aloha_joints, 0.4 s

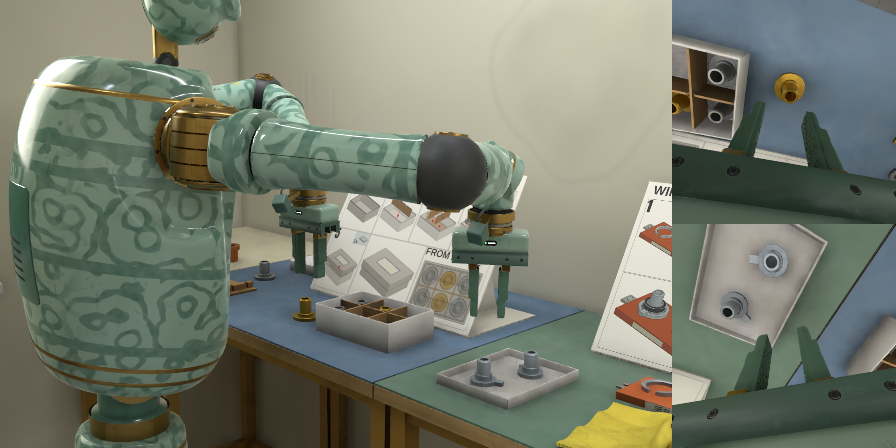R joints 95 53 -94 102 117 -100 25, 491 -273 96, -1 1 -100, -82 57 1, 29. L joints 107 26 -110 126 112 -87 144, 349 76 95, 0 0 -100, -33 94 0, 40. Torso joints 298. Base. Camera -252 -1312 471, 42 89 -19, 90 -43 0
[1.872, 0.446, -1.913, 2.205, 1.949, -1.510, 2.522, 0.37, 1.653, 0.927, -1.644, 1.789, 2.046, -1.747, 0.444, 0.26, 0.298, 0.000, 0.000, 0.000]

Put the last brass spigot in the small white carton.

[1.772, 0.454, -1.955, 2.204, 1.823, -1.496, 2.541, 0.37, 1.654, 0.939, -1.640, 1.768, 2.046, -1.754, 0.412, 0.26, 0.298, 0.000, 0.000, -0.001]
